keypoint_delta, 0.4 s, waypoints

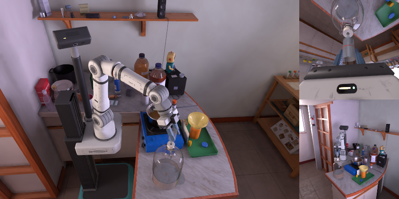R 150 716 606, 40 87 -30, 58 1 81, 35. Base. Camera 2037, 2 63 77, 100 -4 0

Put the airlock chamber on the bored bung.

R500516500520500528480500472 B500500500
